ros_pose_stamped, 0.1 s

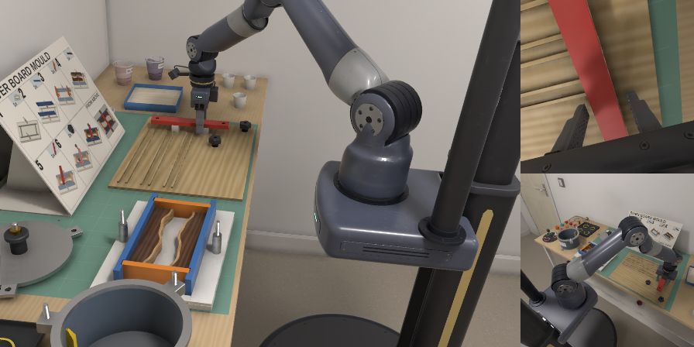R 492 -372 833, 0 0 -100, 4 -100 0, 54. Base. Camera 277 1021 1501, 2 -86 -50, -99 -7 8
pose: {position: {x: 0.4916, y: -0.3724, z: 0.8329}, orientation: {x: -1.000, y: -0.021, z: 0.002, w: 0.001}}
gripper: {position: 0.0539}
base: {forward: 0.0000, left: 0.0000, turn_left: 0.000}

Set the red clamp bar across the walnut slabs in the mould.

pose: {position: {x: 0.4914, y: -0.3721, z: 0.8333}, orientation: {x: -1.000, y: -0.021, z: -0.002, w: 0.001}}
gripper: {position: 0.0169}
base: {forward: -0.0001, left: 0.0002, turn_left: 0.000}
